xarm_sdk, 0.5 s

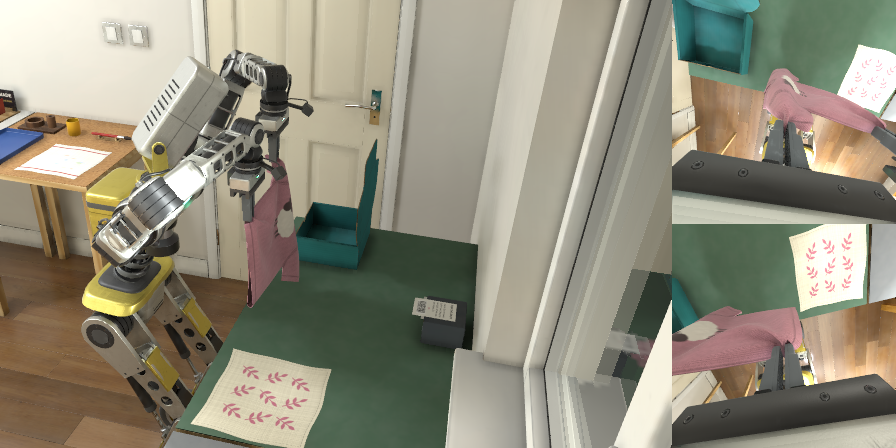R 315 -79 368, -1 0 -100, 0 -100 0, 5. L 314 119 433, 0 0 -100, 1 -100 0, 5. Base. Camera 783 -1314 1124, -17 84 -51, 97 23 5
right.set_servo_cartesian([314.8, -78.7, 367.8, 180.0, 0.4, 0.1])
right.set_gripper_position(39)
left.set_servo_cartesian([313.8, 119.4, 433.5, 179.9, 0.1, 0.6])
left.set_gripper_position(35)
base.move(0.0, 0.0, 0.0)

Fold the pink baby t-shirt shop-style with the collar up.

right.set_servo_cartesian([315.1, -78.5, 368.9, 180.0, 0.4, 0.1])
right.set_gripper_position(53)
left.set_servo_cartesian([313.9, 119.3, 434.4, 179.9, 0.2, 0.6])
left.set_gripper_position(52)
